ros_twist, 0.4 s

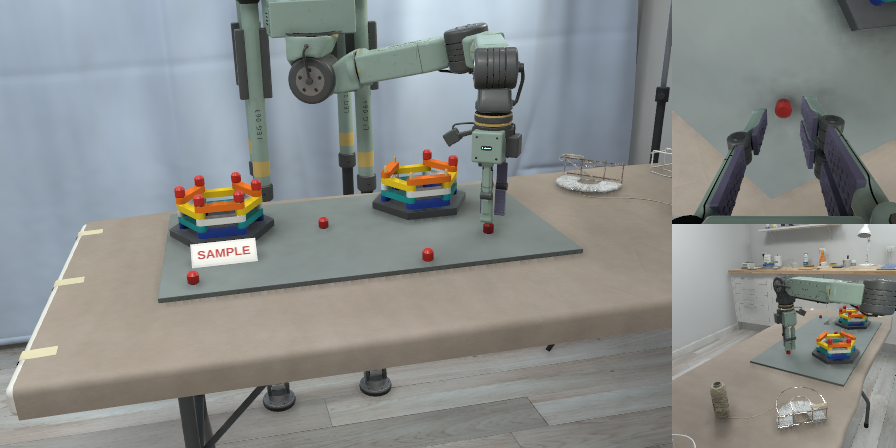R 757 219 55, 0 0 -100, -81 59 0, 33. Base. Camera 1828 -242 470, -92 16 -36, 18 98 -4

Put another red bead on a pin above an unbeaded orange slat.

twist: {linear: {x: 0.001, y: -0.002, z: -0.031}, angular: {x: 0.00, y: 0.00, z: 0.00}}
gripper: {position: 0.033}
cmd_vel: {linear: {x: 0.000, y: 0.000}, angular: {z: 0.000}}
